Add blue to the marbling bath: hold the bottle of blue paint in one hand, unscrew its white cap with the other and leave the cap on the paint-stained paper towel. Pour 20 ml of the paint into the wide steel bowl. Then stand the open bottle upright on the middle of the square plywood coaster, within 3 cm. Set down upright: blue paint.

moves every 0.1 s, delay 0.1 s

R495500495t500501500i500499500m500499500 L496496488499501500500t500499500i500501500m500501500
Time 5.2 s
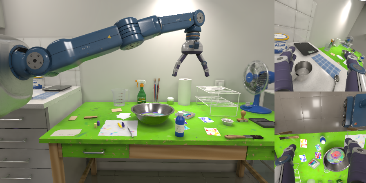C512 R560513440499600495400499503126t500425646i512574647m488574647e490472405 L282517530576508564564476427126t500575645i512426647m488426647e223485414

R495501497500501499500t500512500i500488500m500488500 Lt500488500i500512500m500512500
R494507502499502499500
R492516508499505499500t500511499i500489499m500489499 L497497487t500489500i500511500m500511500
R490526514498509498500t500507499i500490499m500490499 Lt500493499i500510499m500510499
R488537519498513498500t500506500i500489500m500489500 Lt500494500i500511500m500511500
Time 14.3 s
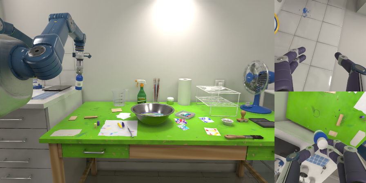C512 R391519551487599507542511410009t500489643i512523647m488506644e404451461 L293476601458504591483401497078t500548646i512453646m488453646e311451464

R496503493 L502493504500507512500
R499502492 L501495500501505508500
R501502492499500501500
hold
L499500494500500500500
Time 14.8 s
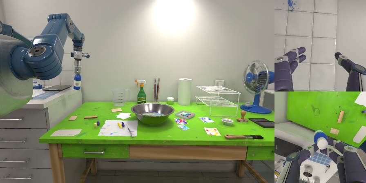C512 R389518551486599507538512408009t500489643i512523647m488506644e403452461 L294474605467498594499400497078t500548646i512453646m488453646e308453466

hold
hold
Rt500523488i500460477
hold
R500503491 L499499493
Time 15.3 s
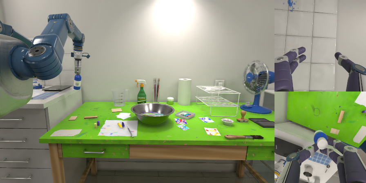C512 R389518551486599507538512408009t500488643i512523647m488506644e403452461 L294474605467498594500400498078t500548646i512453646m488453646e308453466

R500502490 L499499492
L499499492
hold
hold
hold
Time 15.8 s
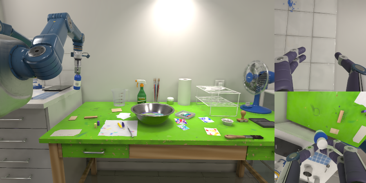C512 R389518551486599507538512408009t500488643i512523647m488506644e403451461 L294473604467498594500400498078t500548646i512453646m488453646e308452466

hold
L502504495499501499500
L509510497497505497500
Ri500460477m500504502 L519519499494509495500
L528528499491513492500
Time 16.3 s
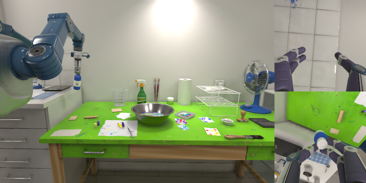C512 R389518551486599507538512408009t500488643i512523647m488506644e403451461 L297476605472502596496400501078t500548646i512453646m488453646e308453466

L537537497488516489500
L544545492484518487500
L551551483480520486500
L556553475478522484500
L561553468477525482500
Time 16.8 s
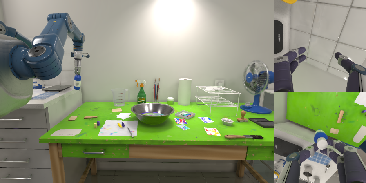C512 R389518551486599507538512408010t500488643i512523647m488506644e403451461 L323499606506533594480408534078t500548646i512453646m488453646e311456468

L561552460477525482500
L560549451474524482500
L555543444472523484500
L548535440471521486500
L542529438471519488500
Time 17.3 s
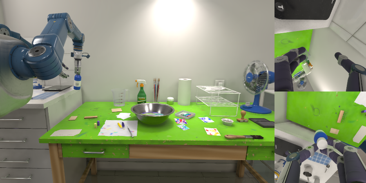C512 R389518551486599507538512408010t500488643i512523647m488506644e403451461 L355525586554560559479442579078t500548646i512453646m488453646e314461470

L534526438472518490500
L526523440474516492500
L517518447477513494500
L511514455481510496500
L507511464486507498500
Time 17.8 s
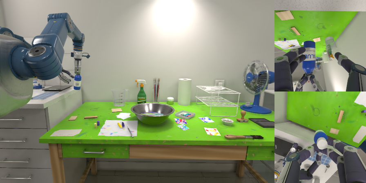C512 R389518551486599507538512408010t500488643i512523647m488506644e403451461 L371534560573567513498483598078t500548646i512453646m488453646e317465471

L504508475490505499500
L501505485
hold
hold
hold
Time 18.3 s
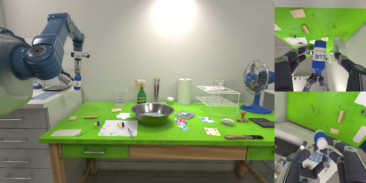C512 R389518551486599507538512408010t500488643i512523647m488506644e403451461 L373535553575566502503493600078t500548646i512453646m488453646e317466472

hold
hold
L499502492
hold
L500502492
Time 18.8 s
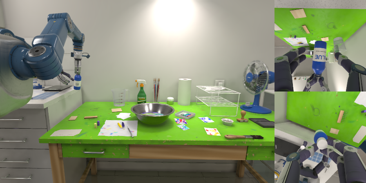C512 R389518551486599507538512408010t500488643i512523647m488506644e403451461 L373536553575566502503493600078t500548646i512453646m488453646e317466472

hold
hold
hold
L503502493500500501500t500496500i500503500m500503500
L507503493501500503500t500484499i500512500m500512500
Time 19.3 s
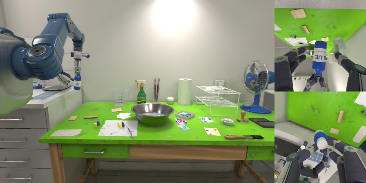C512 R389518551486599507538512408010t500488643i512523647m488506644e403451461 L373536553575567502503493600078t500548646i512453646m488453646e317466472

L512504493503499505500t500494500i500505500m500505500
L517506493503499506500t500481497i500516499m500516499
L518509493502500505500t500505500i500497500m500497500
L516511494501500503500
L513513494t500511501
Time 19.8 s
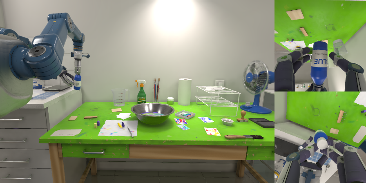C512 R389518551486599507538512408010t500488643i512523647m488506644e403451461 L380540553568573506503489599055t500535645i512463646m488463646e323467470

L511513494
L508510493
L505506492
L502503492
L500501492
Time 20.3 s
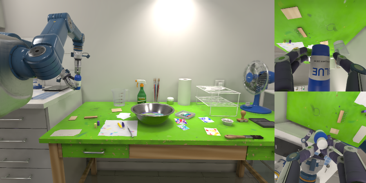C512 R389518551486599507538512408010t500488643i512523647m488506644e403451461 L385545553568573506503489599069t500543646i512458646m488458646e327472471

R500503492
hold
hold
hold
hold
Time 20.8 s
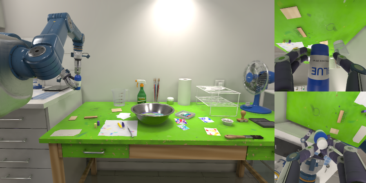C512 R389519551486599507538512408010t500488644i512523647m488506644e403451461 L385545554568573507503488599069t500543646i512458646m488458646e327472472

hold
L499501491
hold
hold
L499501491t500488500i500512500m500512500
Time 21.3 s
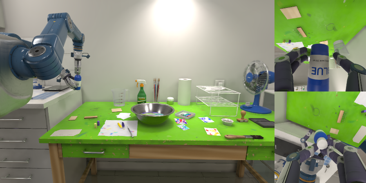C512 R389519551486599507538512408010t500488644i512523647m488506644e403451461 L385545554568573507503488599069t500543646i512458646m488458646e327472472

hold
Lt500488500i500512500m500512500
Lt500488500i500512500m500512500
Lt500491498i500506499m500506499
Lt500480493i500515496m500515496
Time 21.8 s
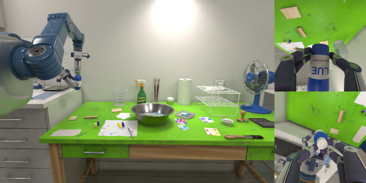C512 R389519551486599507538512408010t500488643i512523647m488506644e403451461 L385545554568573507503488599042t500530646i512471647m488471647e327472472

Lt500468486i500524492m500524492
Rt500523488i500461477m500502501 Lt500467485i500527491m500526491
Lt500466484i500528490m500528490
Lt500466485
Lm500527491
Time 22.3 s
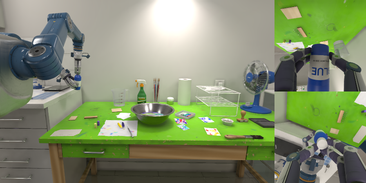C512 R389518551486599507538512408010t500488644i512523646m488506644e403451461 L385545554568573506503489599039t500528645i512471646m488472646e327472472

hold
hold
R500501492501491499500
R500501492504481497500
R500499492506470496500
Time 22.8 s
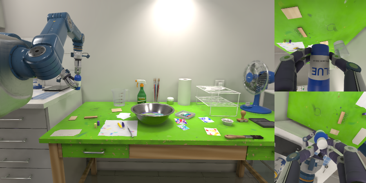C512 R389518551487599508546514412010t500488644i512523646m488506644e403451461 L385545554568573506503489599039t500528645i512471646m488472646e327472472

R499498493508462496500
R500499493510454495500
R500500493511449494500
R500499494512447493500
R501498494512447494500
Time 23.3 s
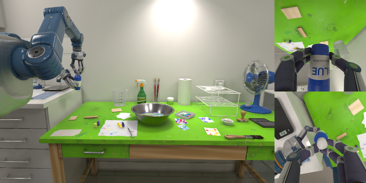C512 R389519549487598515595517473010t500487644i512523646m488506644e402445456 L385545553568573506502489599039t500528645i512471646m488473646e327472472

R502498495512447494500
R502497496512448494500
R503497497512448494500
R503497497512448494500
R503498497512448494500
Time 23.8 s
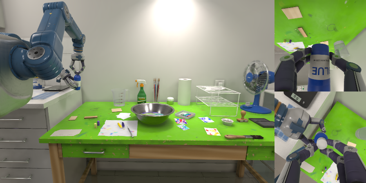C512 R390519548481596520575501566010t500487644i512522646m488505644e403441453 L385546553568573506502490599039t500528645i512471646m488473646e326472472

R502497498512448494500
R502498499512447494500
R502498499512447495500
R502498499512448495500
R501498499512447494500
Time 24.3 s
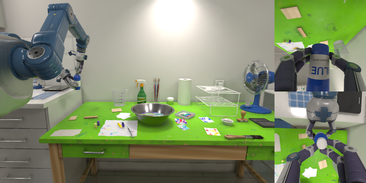C512 R391519549472594517486478597010t500487644i512522646m488505644e408442454 L385545554568573507503488599039t500528645i512471646m488473646e326472472

R500499499512448494500
R500499499512447494500
R499500498511448495500
R498501497511448495500
R498503495510448495500
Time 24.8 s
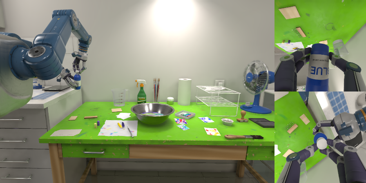C512 R392518550471595509412469536009t500487644i512522646m488505644e410448459 L385544554568573508503487599039t500527645i512471646m488472647e327472471

R497504493509448495500m500505502
R496505491509447495500
R496506489509448495500 Lt500468486i500529490m500528490
R497506487508447495500
R497505487507449495500m500503501
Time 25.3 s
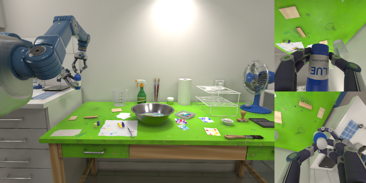C512 R391517552476597504421483441010t500487644i512522646m488506644e408453463 L385545554568573508503487599039t500527644i512471646m488472647e327471471

R498505487506457495500
R499506487505466496500
R500506487502481498500
hold
hold
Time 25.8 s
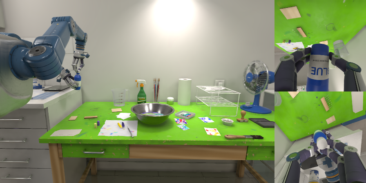C512 R390516551482598503468497405010t500487644i512522646m488506644e406454464 L385545554568573507503488599039t500527645i512471646m488472647e327472471

hold
R501505488
R502502487
R505498486497501500500
R510496485497503499500
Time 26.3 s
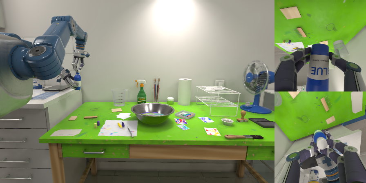C512 R391515551482598503468496405010t500487644i512522646m488506644e406454463 L385545554568573507503488599039t500527645i512471646m488472647e327472472

R520497482497507498500
R529500479496511497500
R539505476495516496500
R546513473494521495500
R549521471494523494500
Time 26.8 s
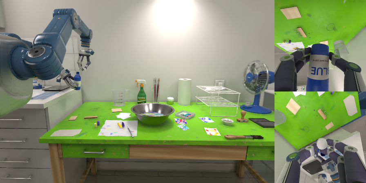C512 R406513544487599501449494414010t500487644i512522646m488506644e412447458 L385545554568573507503488599039t500527645i512471646m488472647e327472472

R549524470495524494500
R547525470496525494500
R545528467496525494500
R542530466497524494500
R541531464498524494500
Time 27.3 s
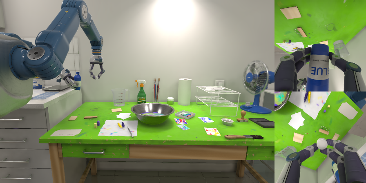C512 R431528529495600496416494446010t500487644i512522646m488506644e426440451 L385545554568573507503488599039t500527644i512471646m488472647e327472472

R538533462499524495500
R535535461499524496500
R532536460499524496500
R530538459500524497500
R526538459500523497500
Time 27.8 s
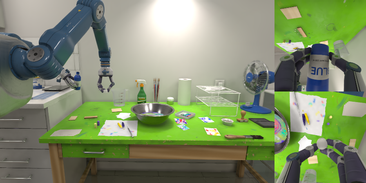C512 R449547509500600495401499487010t500487644i512522646m488506644e446440442 L385545554568573507503488599039t500527645i512471646m488472647e327472472

R523539458500523498500
R519539460500522498500
R516540462500522498500 Lm500528489
R513540463500521498500
R510541464501521499500
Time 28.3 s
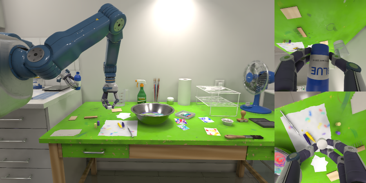C512 R458569491500600497404501528010t500487644i512522646m488506644e471453431 L385545554568573507503488599039t500527645i512471646m488472646e327472472

R508538468501518499500 L499500490498501498500
R507535473501514499500 L498500488497502497500
R504529479500509499500 L497501485495503494500
R503524485500505499500 L497501481493504492500
R502517490 L497502479492504491500
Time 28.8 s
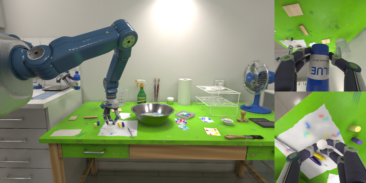C512 R461590480500600499414501552010t500487644i512522646m488506644e483470426 L385544552572569502505492600039t500527645i512471646m488472646e325473472

R501511492499501500500 L498502479491504491500
R501506493 L499503480493504493500
R501502493500500500500 L498503483495502495500
Rt500529482i500468488m500486491 L498504485496501497500
hold
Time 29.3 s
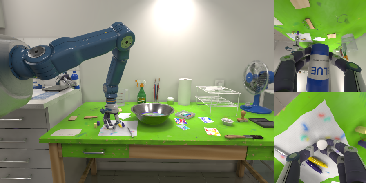C512 R461595480501600499415501553010t500487644i512522646m488506644e481471432 L385544547581559492510500599039t500527645i512471646m488472646e322476474

L499504489
Rt500527484m500492496
hold
hold
hold
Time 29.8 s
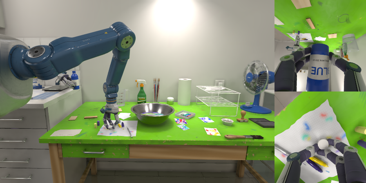C512 R461595480500600500415501553004t500490642i512525647m488497638e481471432 L385544547581558491511500599039t500527645i512471646m488472646e322477474

L500503491
hold
hold
hold
hold
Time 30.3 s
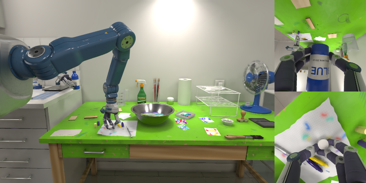C512 R461595480500600500415500553004t500490642i512525647m488497638e481471432 L385544547581558491511500599039t500527645i512471646m488472646e322477475

hold
hold
R502500493t500524486i500468488m500498499
Rt500511494i500478493m500508503
Rt500492501i500494498m500523507 Lt500468487m500528489
